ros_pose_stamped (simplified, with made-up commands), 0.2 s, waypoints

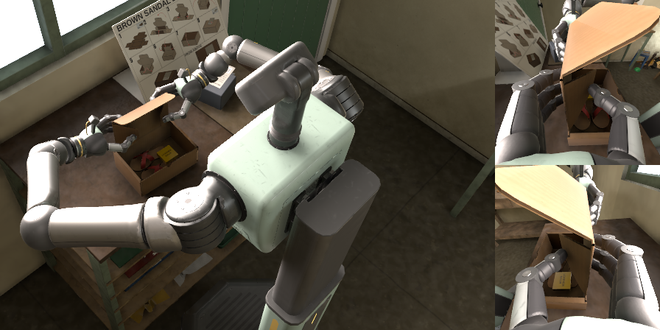R 551 -83 1001, 5 96 -28, 100 -5 3, 31, tips 0 -25 144, 23 25 146, 0 24 146, -23 24 146. L 564 43 1003, -14 -95 -27, -99 16 -3, 33, tips 0 26 144, 23 -26 146, 0 -24 146, -23 -24 146. Base. Camera -338 644 2348, 35 -47 -81, -73 -68 8
right_pose: {position: {x: 0.5511, y: -0.0826, z: 1.0010}, orientation: {x: -0.572, y: -0.559, z: -0.443, w: 0.406}}
right_gripper: {position: 0.0314}
right_thumb: {thumb_x: 0.0000, thumb_y: -0.0250, thumb_z: 0.1436}
right_index: {index_x: 0.0230, index_y: 0.0253, index_z: 0.1460}
right_middle: {middle_x: 0.0000, middle_y: 0.0241, middle_z: 0.1459}
right_ring: {ring_x: -0.0230, ring_y: 0.0235, ring_z: 0.1458}
left_pose: {position: {x: 0.5641, y: 0.0431, z: 1.0026}, orientation: {x: 0.510, y: -0.612, z: 0.401, w: 0.452}}
left_gripper: {position: 0.0327}
left_thumb: {thumb_x: 0.0000, thumb_y: 0.0260, thumb_z: 0.1441}
left_index: {index_x: 0.0230, index_y: -0.0257, index_z: 0.1464}
left_middle: {middle_x: 0.0000, middle_y: -0.0245, middle_z: 0.1457}
left_ring: {ring_x: -0.0230, ring_y: -0.0236, ring_z: 0.1457}
base: {forward: 0.0000, left: 0.0000, turn_left: 0.000}

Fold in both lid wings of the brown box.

right_pose: {position: {x: 0.5535, y: -0.0788, z: 1.0010}, orientation: {x: -0.571, y: -0.559, z: -0.443, w: 0.405}}
right_gripper: {position: 0.0272}
right_thumb: {thumb_x: 0.0000, thumb_y: -0.0226, thumb_z: 0.1435}
right_index: {index_x: 0.0230, index_y: 0.0238, index_z: 0.1459}
right_middle: {middle_x: 0.0000, middle_y: 0.0221, middle_z: 0.1459}
right_ring: {ring_x: -0.0230, ring_y: 0.0215, ring_z: 0.1458}
left_pose: {position: {x: 0.5664, y: 0.0390, z: 1.0027}, orientation: {x: 0.510, y: -0.612, z: 0.401, w: 0.452}}
left_gripper: {position: 0.0296}
left_thumb: {thumb_x: 0.0000, thumb_y: 0.0247, thumb_z: 0.1444}
left_index: {index_x: 0.0230, index_y: -0.0237, index_z: 0.1464}
left_middle: {middle_x: 0.0000, middle_y: -0.0225, middle_z: 0.1467}
left_ring: {ring_x: -0.0230, ring_y: -0.0233, ring_z: 0.1458}
